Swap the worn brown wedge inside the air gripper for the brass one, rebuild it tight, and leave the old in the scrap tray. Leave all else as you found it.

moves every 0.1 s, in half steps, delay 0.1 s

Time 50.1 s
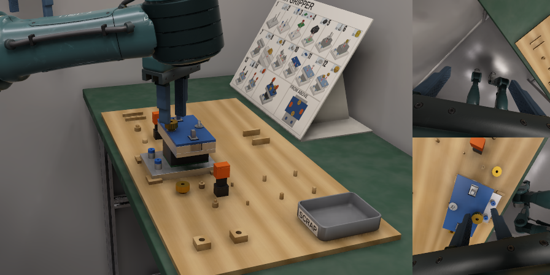C524 R486591482500600500436500424036e494531407 L400560562500600500582500442110e326517554

R498500513500532500500
R499500504
hold
hold
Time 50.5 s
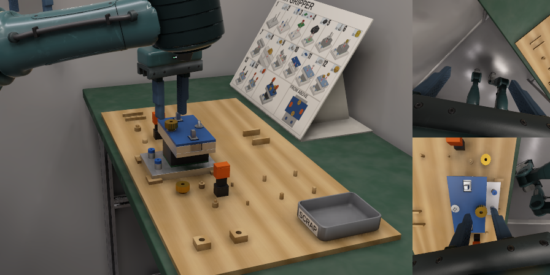C524 R486591485500600500416500445036e494529411 L400560562500600500582500442110e326517554

R502506500502510500500
R502512500502520500500
R500520498500518500500
R500524498500512500500
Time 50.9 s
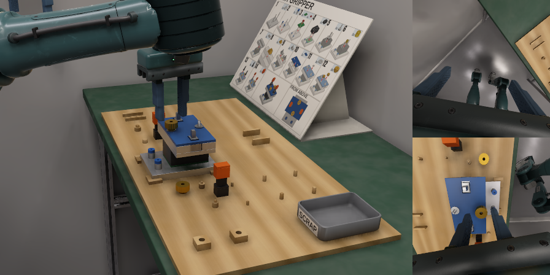C524 R486592485501600500413501451036e494530410 L400560562500600500582500442110e326517554

R500520500
R500512500
hold
hold
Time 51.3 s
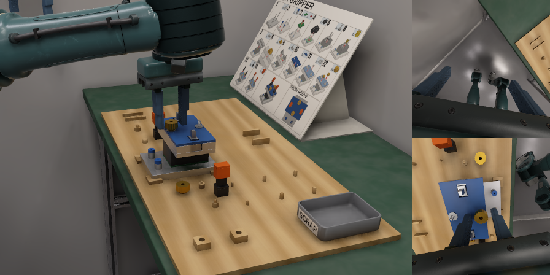C524 R486596485501600500410501456036e494531410 L400560562500600500582500442110e326517554

R500500500500500500481
hold
hold
hold
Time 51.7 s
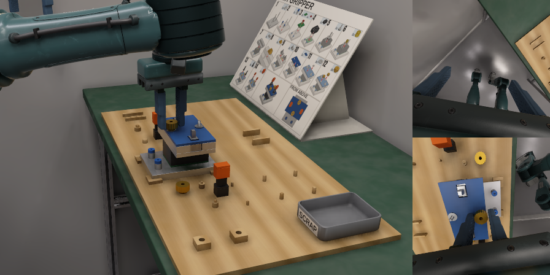C524 R486596485501600500410501456024e494531410 L400560562500600500582500442110e326517554

hold
hold
hold
R500500500500500502490
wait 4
R500500500500452500500
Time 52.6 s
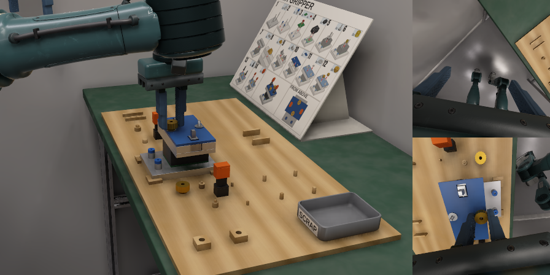C524 R486596485500600501410501456023e494531410 L400560562500600500582500442110e326517554

R500500500500402500500
R500500500500380500500e500500500
R498500500500380500500
R498500500500380498500
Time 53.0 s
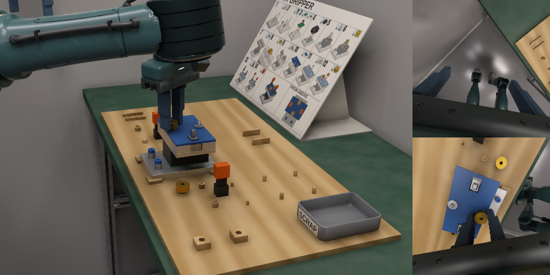C524 R486596485500600500448500414023e494532410 L400560562500600500582500442110e326517554

R498500498500380498500
R498500498500380500500e500502500
R498500498500380500500
R500500498500382500500
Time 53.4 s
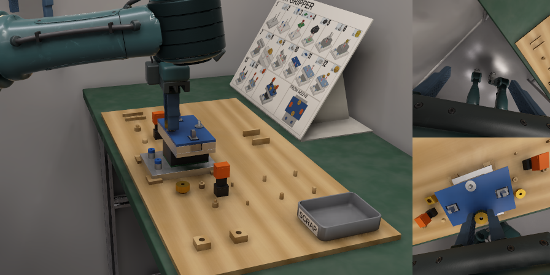C524 R486596485500600500535500406023e495533411 L400560562500600500582500442110e326517554

R500500498500380500500
R500500498500378500500e500500500
R500500498500378500500
R500500498500382500500
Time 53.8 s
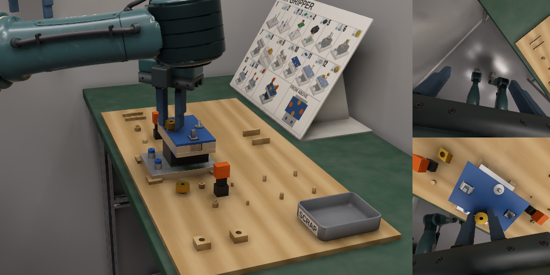C524 R486596485500600500595500468023e495533411 L400560562500600500582500442110e326517554

R500500498500380500500
R500500498500380498500e500498498
R502500498500380498500
R502500498500380498500
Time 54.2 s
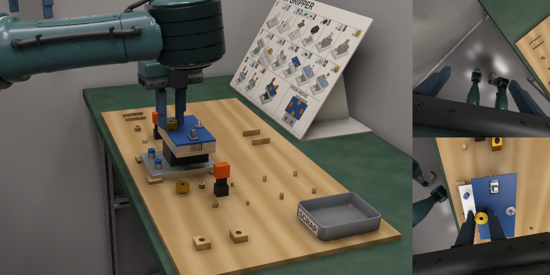C524 R485596485500600500585500553023e495534411 L400560562500600500582500442110e326517554

R502500498500380500500
R502500498500380500500e500500500
R502500498500380498500
R502500498500378498500
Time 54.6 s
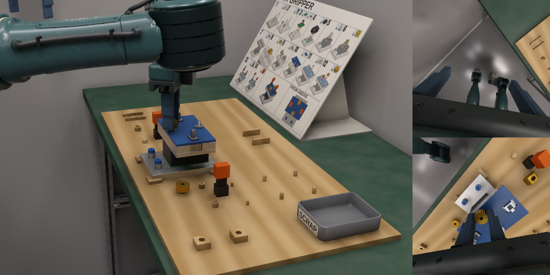C524 R485596485500600500513500599023e495535410 L400560562500600500582500442110e326517554

R502500500500380500500
R502500500500380500500e500502500
R502502500502380500500
R502502500502382500500
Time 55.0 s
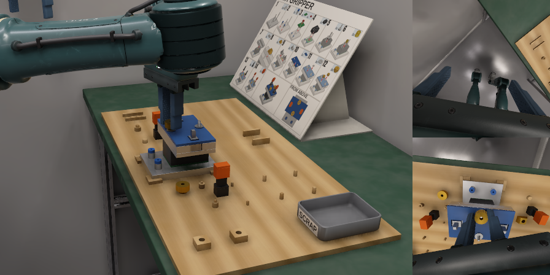C524 R485596485500600500430500571023e495536410 L400560562500600500582500442110e326517554

R502502500500388500510e500500500
R502502500500430500506
R500500500500484500500
R498500500500546500500
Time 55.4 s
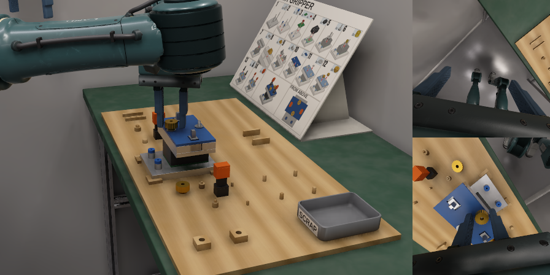C524 R486596485500600500400500506033e495536410 L400560562500600500582500442110e326517554

R498500500500594500500
R500500500500616500500e500496498
R500500500500622500500
R500500500500620500500
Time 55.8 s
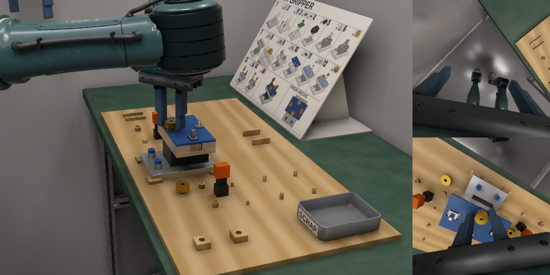C524 R486596485500600500419500558029e495536410 L400560562500600500582500442110e326517554

R500500500500620500500e500496498
R500500500500620500500
R500498502500622500500
R500500500500622500500e500496498
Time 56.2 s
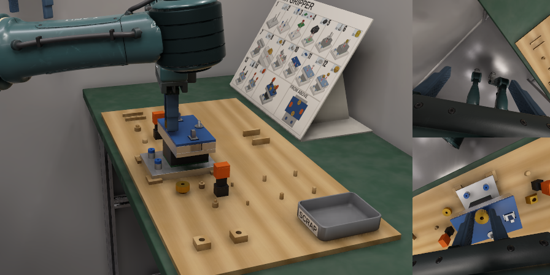C524 R486596485500600500494500600029e495535410 L400560562500600500582500442110e326517554

R500500500502620500500
R500500500502620500500e499494496
R500500500500620500500
R500500500500620500500
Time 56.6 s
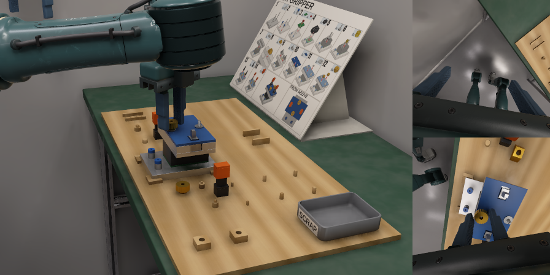C524 R486596485500600500575499566029e495534410 L400560562500600500582500442110e326517554

R500500500500618502500e498492502
R500500500500618502500
R500500500500620500500
R500502500500622500500
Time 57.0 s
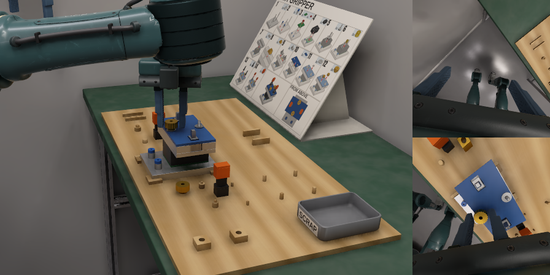C524 R486596485500600500599500484029e495533410 L400560562500600500582500442110e326517554

R500500500500620500500
R500500500500620500500e498492502
R500500500500620500500
R498498500500620502500
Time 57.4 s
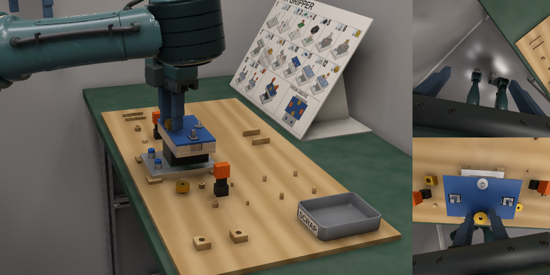C524 R486596485500600500549500413029e495533410 L400560562500600500582500442110e326517554

R498500500500620502500
R500502500498620500500e500492500
R500500500498620500500
R500500500500622500500
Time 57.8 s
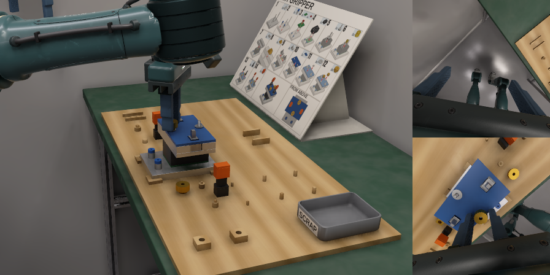C524 R486596485500600500463500407029e494532411 L400560562500600500582500442110e326517554

R500500500500612500500
R500500500500570500500e498492502
hold
R500500500500504500500
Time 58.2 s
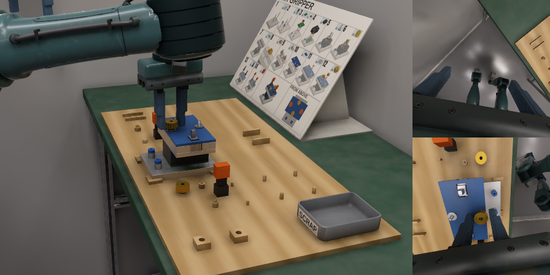C524 R486596485500600500410500457029e494531411 L400560562500600500582500442110e326517554

hold
R502500500500492500489
R502500500500450500500
R500500500500404500500
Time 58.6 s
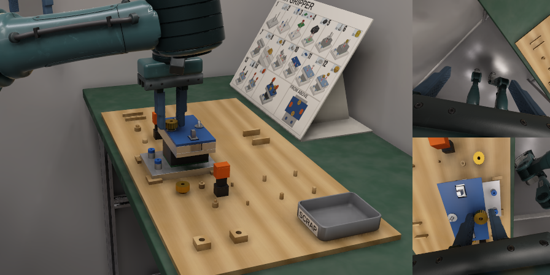C524 R486596485500600500410500457024e494531411 L400560562500600500582500442110e326517554

R500500500500382500500
R500500500500380500492e500502500
R500500500500380500500
R500500498500378500500
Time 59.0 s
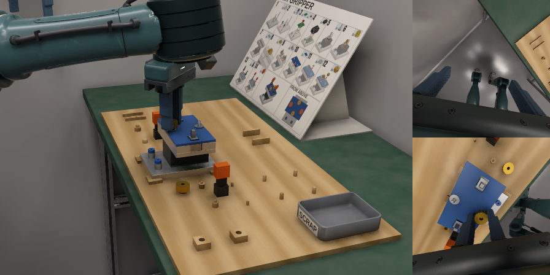C524 R486596485500600500466500406023e494532411 L400560562500600500582500442110e326517554

R500500498500380500504
R500500498500380500500e500500500
R500500498500380500500
R500500498500380500500
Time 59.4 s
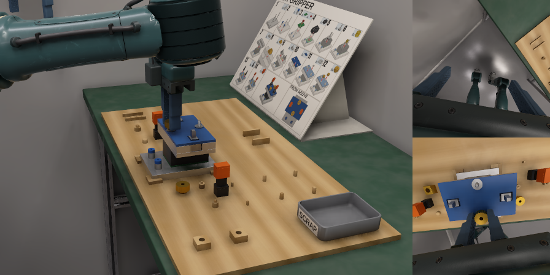C524 R486596485500600500552500415023e495533411 L400560562500600500582500442110e326517554

R500500498500380500500
R500500498500378500500e500500500
R500500498500378500500
R500500498500380500500
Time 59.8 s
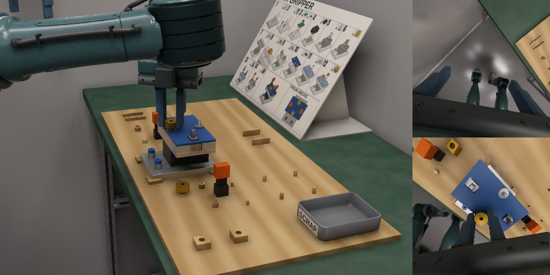C524 R486596485500600500599500488023e495534411 L400560562500600500582500442110e326517554

R500500498500380500500
R502500498500380500500e500500498
R502500498500378500500
R502500498500380500500
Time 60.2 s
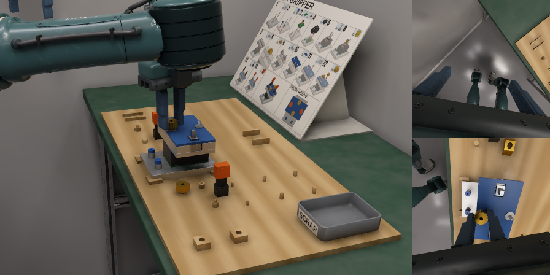C524 R485596485500600500572500570023e495534411 L400560562500600500582500442110e326517554

R502500498500380500500e500500498
R502500498500378500500
R502500498500380500500
R502500500500380500500
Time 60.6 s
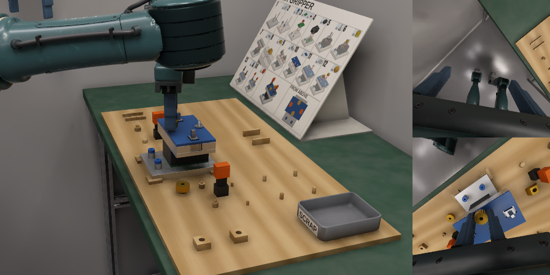C524 R485596485500600500491500600023e495535410 L400560562500600500582500442110e326517554

R502500500502380500500e500500498
R502500500502380500500
R502500500500378500500
R502500500500386500510
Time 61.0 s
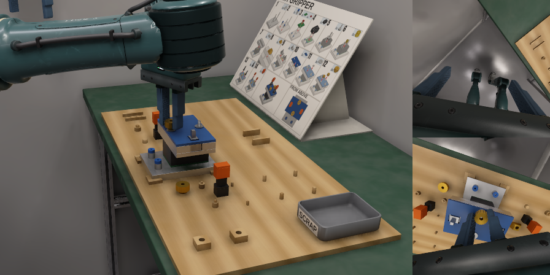C524 R485596485500600500417500556023e495535410 L400560562500600500582500442110e326517554

R502500500500432500507
R500500500500484500500
R498500500500546500500e500492498
R498500500500594500500
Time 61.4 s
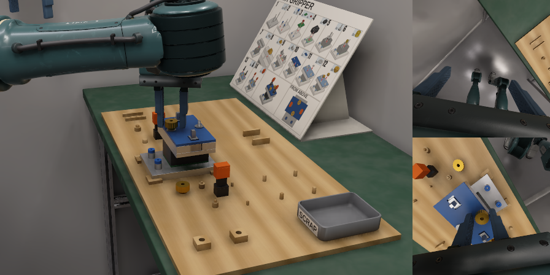C524 R486596485500600500400500507030e495536410 L400560562500600500582500442110e326517554

R500500500500616500500
R500502500500622500500e500496498
R500500500500622500500
R500498500500620500500
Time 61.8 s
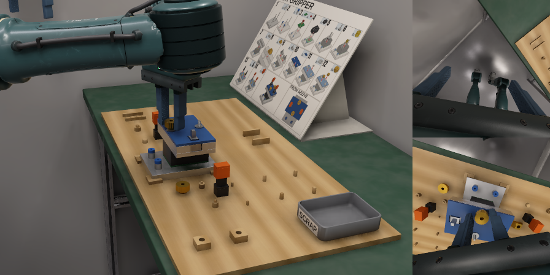C524 R486596485500600500434500575030e495535410 L400560562500600500582500442110e326517554

R500500500500618500500
R500500500500620500500e500494498
R500500500500622500500
R500500500500620500500
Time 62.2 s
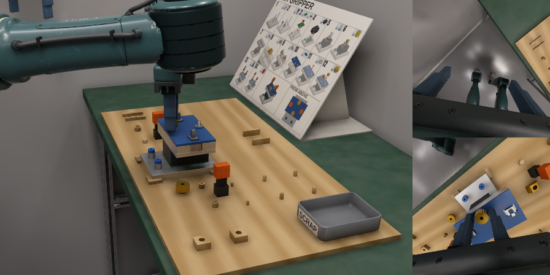C524 R486596485500600500517500599030e495535410 L400560562500600500582500442110e326517554

R500500500500620500500e500496498
R500500500502620500500
R500500500502620500500
R500500500500622502500e500496498
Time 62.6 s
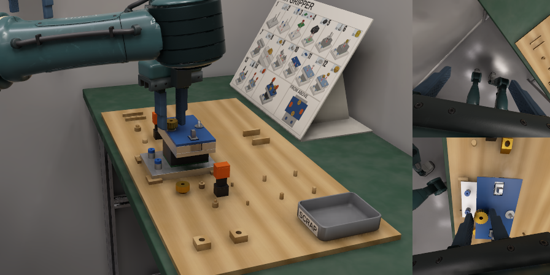C524 R486596485500600500587500549030e495534410 L400560562500600500582500442110e326517554

R500500500500620502500
R500500500500622500500
R500500500500622500500e498492502
R500500500500622500500
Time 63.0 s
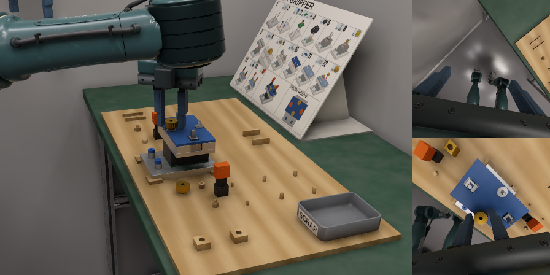C524 R486596485500600500593500462030e495534410 L400560562500600500582500442110e326516554

R498500500500620500500
R498500500500620502500
R500500500500620502500e499494504
R500500500498620500500
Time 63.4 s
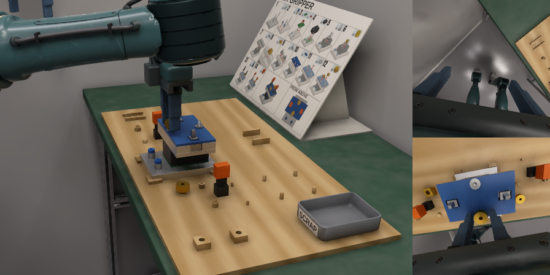C524 R485596485500600501528501404030e495533410 L400560562500600500582500442110e326517554

R500500500498620500500
R500500500500620500500
R502500500500620500500e498492502
R500500500500612500500
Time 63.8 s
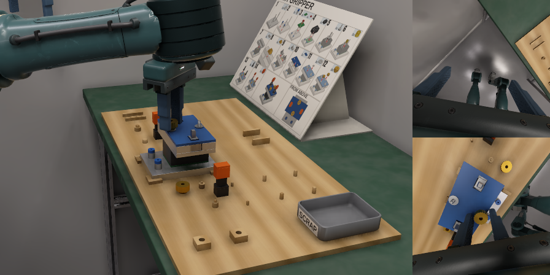C524 R486596485500600500442500418030e495532411 L400560562500600500582500442110e326517554

R500500500500572500500
R500500500
R500500500500504500500
hold
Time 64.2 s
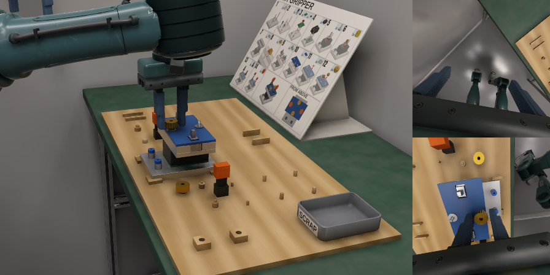C524 R486596485500600500409500459030e494531411 L400560562500600500582500442110e326517554

hold
R500500500500450500488
R500500500500400500500
R500500500500380500500e500500500
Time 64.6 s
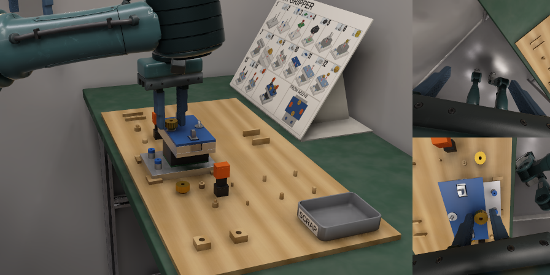C524 R486596485501600500415500447028e494531411 L400560562500600500582500442110e326517554

R500500500500380500500
R500500500500380500500
R500500498500380500492
R500500498500380500500e500502500
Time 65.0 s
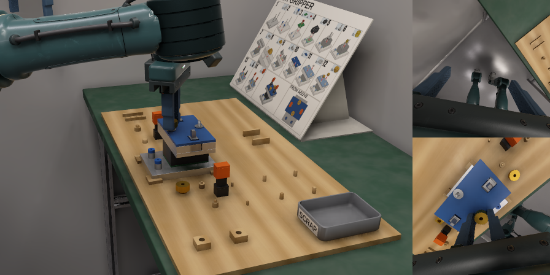C524 R486596485500600500487500401024e495532411 L400560562500600500582500442110e326517554

R500500498500380500500
R500500498500378500500
R500500498500378500500e500502500
R500500498500380500500
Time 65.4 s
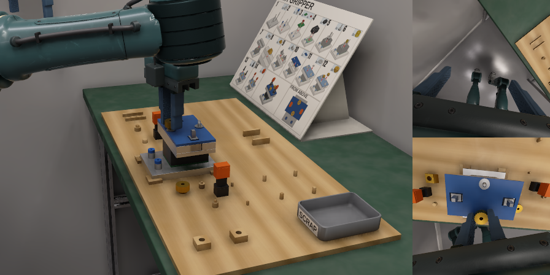C524 R486596485500600500570500428024e495533410 L400560562500600500582500442110e326517554

R500500498500378500500
R500502498500380500500
R500502498500380500500e500500500
R500502498502378500500
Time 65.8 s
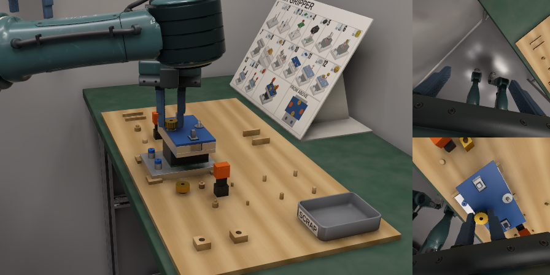C524 R486596485500600500600500509024e495534411 L400560562500600500582500442110e326517554

R502502498502378500500
R502502498500380498500
R502502498500380498500e500496498
R502502498500380498500
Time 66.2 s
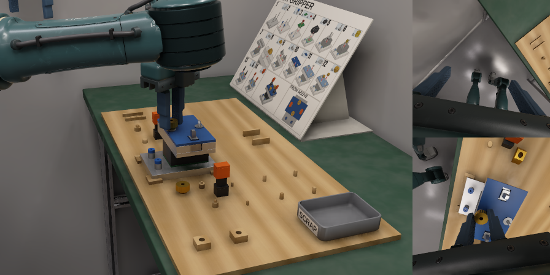C524 R485596485500600500555500584024e495535410 L400560562500600500582500442110e326517554

R502502498500378498500
R502502498500380500500
R502502498500378500500
R502502500500378500500e500500500
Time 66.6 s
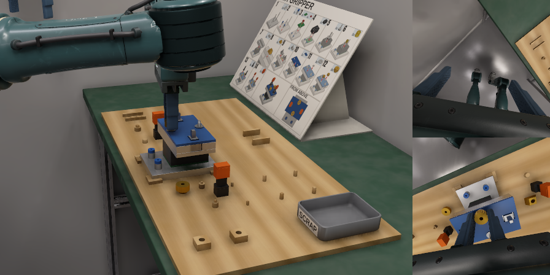C524 R485596485500600500470500595024e495535410 L400560562500600500582500442110e326517554

R502502500500382500500
R502502500500380498500
R502502500502388500510
R502502500500428500506
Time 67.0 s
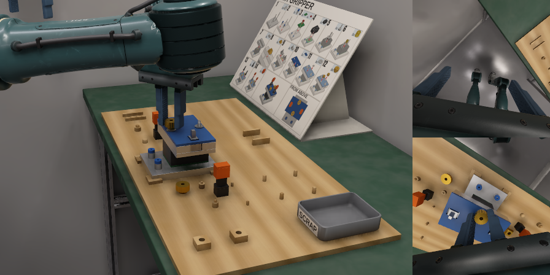C524 R485596485500600500407500536024e495536410 L400560562500600500582500442110e326517554

R500500500500482498500e500492498
R498498500500546498500
R498500500500594500500
R500502500500618502500
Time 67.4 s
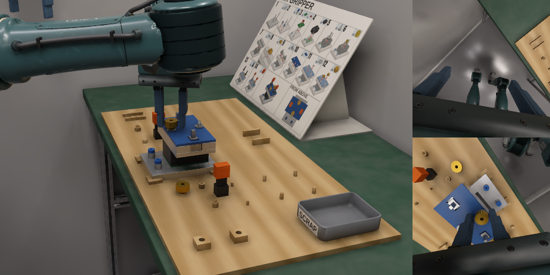C524 R486596485501600500402501519030e495535410 L400560562500600500582500442110e326517554

R502500500500622500500e500494498
R500498500500620500500
R498500502500618500500
R500502500500620500500
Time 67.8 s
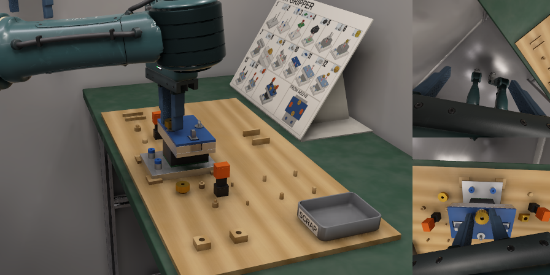C524 R486596485500600500453500588030e495535410 L400560562500600500582500442110e326516554

R500500500500620500500e499494496
R500500500500622500500
R500498500500620500500
R500500500500618500500e500496498
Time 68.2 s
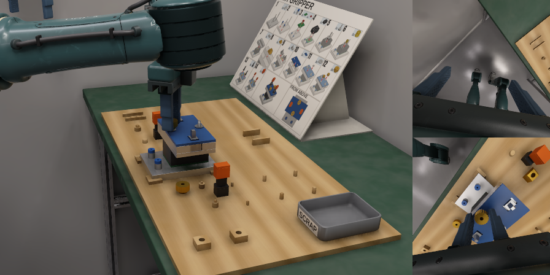C524 R486596485500600500539500592030e495534411 L400560562500600500582500442110e326517554

R500500500500618500500
R500500500500620500500
R500500500500622500500e500494498
R500500500500620500500
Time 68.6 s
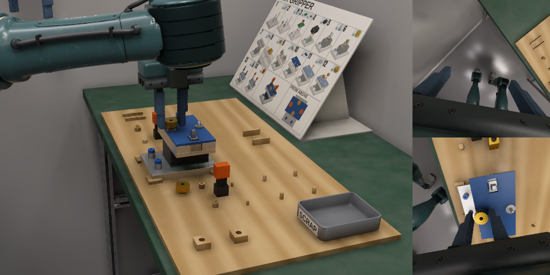C524 R486596485500600500596500528030e495534411 L400560562500600500582500442110e326517554

R500500500500622500500
R500502500500620500500
R500500500500622500500e498490500
R500498500500620500500
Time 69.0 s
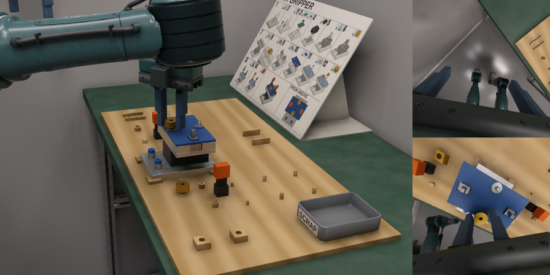C524 R486596485500600500582500443030e495534410 L400560562500600500582500442110e326517554

R500498500500620500500
R500502500500620500500
R500502500500620500500
R500500500500620500500e498490502
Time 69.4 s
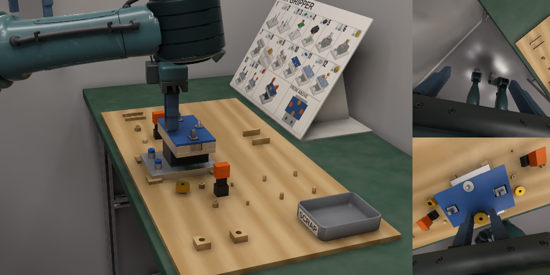C524 R486596485500600500506500400030e495533410 L400560562500600500582500442110e326517554

R500500500500620500500
R500500500500620500500
R500500500500610502500
R500500500500570502500
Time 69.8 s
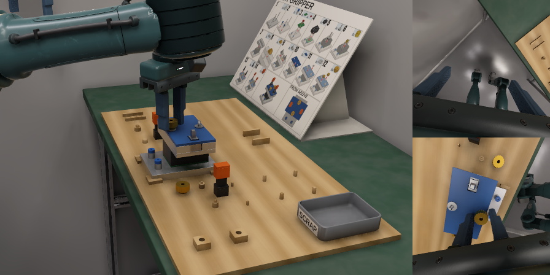C524 R486596485501600500426501432030e494531411 L400560562500600500582500442110e326517554

hold
R500500500500504500500
hold
hold
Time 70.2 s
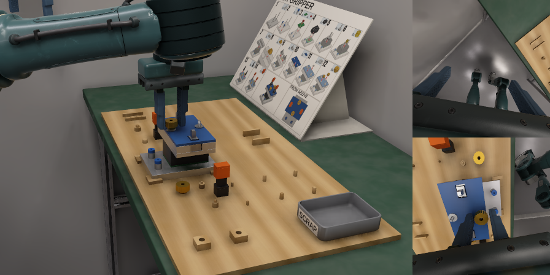C524 R486596485500600500409500459030e494532410 L400560562500600500582500442110e326517554

R500500500500450500489
R500500500500400498500e500498500
R500500500500380498500
R500500500500378500500
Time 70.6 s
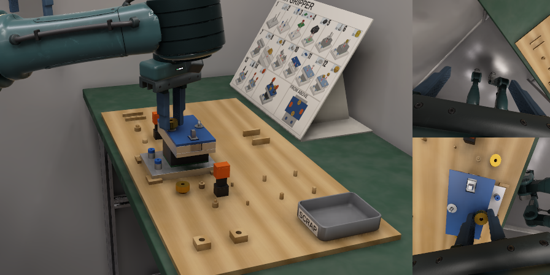C524 R486596485500600500438500422024e494532411 L400560562500600500582500442110e326517554

R500500500500380500500
R500500498500380500492e500500500
R500500498500380500500
R500500498500380500500
